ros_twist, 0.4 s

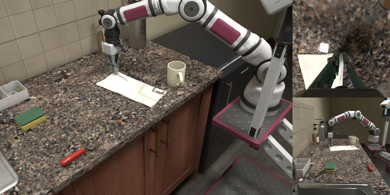R 895 330 22, 1 0 -100, 20 -98 0, 10. Camera 15 989 669, 57 -56 -60, -71 -71 -1

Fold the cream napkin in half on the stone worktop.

twist: {linear: {x: -0.002, y: 0.014, z: 0.001}, angular: {x: 0.00, y: 0.00, z: 0.00}}
gripper: {position: 0.000}
